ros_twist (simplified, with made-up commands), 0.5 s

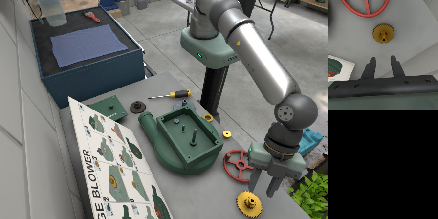R 404 725 120, 32 28 -90, -66 75 0, 34. Camera 704 757 629, -32 -59 -74, -87 50 -2

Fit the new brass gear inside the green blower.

twist: {linear: {x: -0.003, y: 0.012, z: -0.090}, angular: {x: -0.01, y: -0.02, z: 0.05}}
gripper: {position: 0.034}
